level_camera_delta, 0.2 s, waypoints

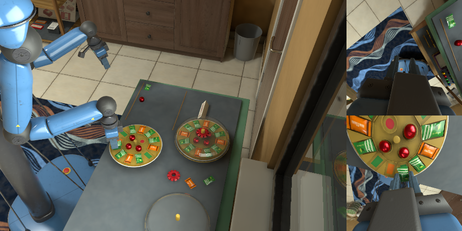R -243 1125 858, 0 100 0, 23 0 -97, 26. L -338 1090 1331, 19 98 9, 51 -2 -86, 30. Base. Camera 1211, 0 74 67, 100 0 0

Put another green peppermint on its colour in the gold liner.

R500515499500500500498 L500500500500500500500 B500500501
